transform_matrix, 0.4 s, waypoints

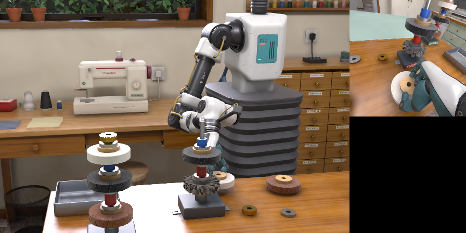R 476 -372 40, 32 25 -91, 61 -80 -1, 26, tips 16 19 107, 16 75 107, 7 45 63, -10 42 56, -22 41 51. Base. Camera 1610 -899 551, -92 31 -25, 32 95 0
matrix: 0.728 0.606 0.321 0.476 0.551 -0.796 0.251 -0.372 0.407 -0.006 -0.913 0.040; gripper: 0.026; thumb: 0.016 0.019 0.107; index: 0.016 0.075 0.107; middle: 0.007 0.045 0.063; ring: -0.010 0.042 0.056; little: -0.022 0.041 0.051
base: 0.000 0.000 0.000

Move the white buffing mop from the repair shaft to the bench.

matrix: 0.728 0.605 0.322 0.476 0.551 -0.796 0.250 -0.372 0.408 -0.005 -0.913 0.026; gripper: 0.011; thumb: 0.017 0.033 0.103; index: 0.018 0.060 0.102; middle: 0.007 0.044 0.063; ring: -0.011 0.041 0.057; little: -0.021 0.040 0.052
